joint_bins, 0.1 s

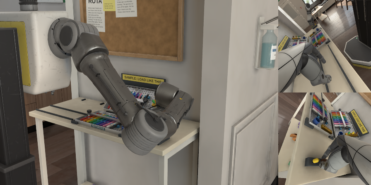R joints -13 50 1 116 -112 60 125, 417 -333 41, 23 -13 -96, 50 87 0, 0, tips 17 38 134, 17 62 136, 7 47 76, -11 43 68. L joints 48 97 -90 104 -37 46 72, 408 409 117, 0 0 -100, -2 100 0, 26, tips 14 -21 134, 16 -80 136, 7 -47 81, -11 -43 71. Torso joints 823. Camera -645 -1021 545, 77 59 -25, 60 -80 -1

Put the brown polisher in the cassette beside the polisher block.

129 129 129 130 129 130 130 1 128 128 128 128 128 128 128 128 128 128 128 128 128 128 128 128 128 128 128 64 128 128 128 128 128 128 128 128 128 128 128 128 128
